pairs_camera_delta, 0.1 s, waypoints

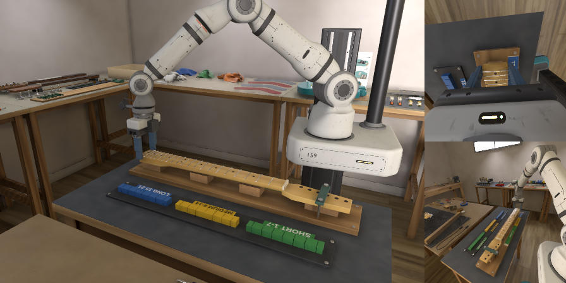R -215 34 1029, -1 94 35, 47 -30 83, 57. Base. Camera 456, 0 -94 -35

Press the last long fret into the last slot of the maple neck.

position x=+0 y=-3 z=-1 rotation rx=+0.8 ry=+0.2 rz=-0.4 grip=+13 | base forward=+0 left=+0 turn_left=+0.0
